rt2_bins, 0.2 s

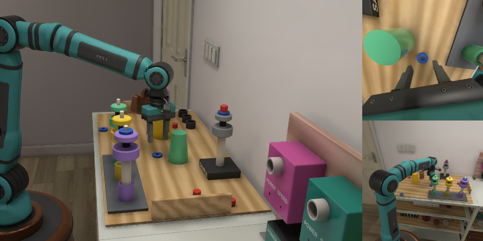R 673 89 900, -1 0 -100, -60 -80 0, 50. Base. Camera 1163 -1150 1436, -29 90 -33, 95 32 4

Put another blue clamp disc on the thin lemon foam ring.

0 129 128 120 127 127 129 138 128 128 128
